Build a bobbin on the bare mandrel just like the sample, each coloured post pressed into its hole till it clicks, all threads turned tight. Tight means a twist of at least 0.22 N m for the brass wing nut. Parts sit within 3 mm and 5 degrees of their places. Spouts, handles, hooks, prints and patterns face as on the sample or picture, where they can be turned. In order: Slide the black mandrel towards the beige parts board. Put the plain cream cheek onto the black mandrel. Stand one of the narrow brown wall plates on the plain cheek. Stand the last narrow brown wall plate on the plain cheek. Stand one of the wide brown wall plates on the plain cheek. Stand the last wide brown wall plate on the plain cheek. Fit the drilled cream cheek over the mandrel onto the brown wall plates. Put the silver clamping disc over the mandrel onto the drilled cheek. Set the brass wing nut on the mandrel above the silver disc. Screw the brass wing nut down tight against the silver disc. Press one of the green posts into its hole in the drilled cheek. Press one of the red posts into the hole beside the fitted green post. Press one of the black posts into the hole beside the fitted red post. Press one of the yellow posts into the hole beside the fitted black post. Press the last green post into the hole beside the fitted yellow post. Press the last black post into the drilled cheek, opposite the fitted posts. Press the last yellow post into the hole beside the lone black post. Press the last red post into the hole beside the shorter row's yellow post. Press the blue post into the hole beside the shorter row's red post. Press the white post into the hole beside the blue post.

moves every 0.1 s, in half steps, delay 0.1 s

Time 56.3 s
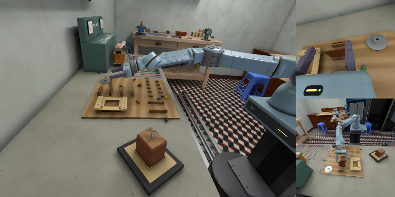C530 R460566421405529489489501599072e588541444

R494530500
R498522501
R501512497
R500504496
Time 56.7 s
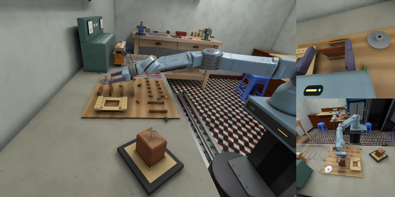C530 R459572421405529489489501599072e587545442

hold
hold
R500500500500500500460
R500500500500500500460
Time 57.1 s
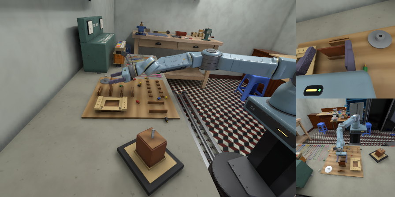C530 R459572420405529489489501599072e587545442

R500500500500500500460
R500500500500500500490
R500500500500500500490
R500500500500500500490
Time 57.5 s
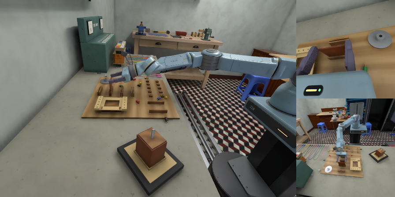C530 R459572420405529489489501599065e587545442

hold
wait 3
R500478500
R501456497
R507450489499494498500
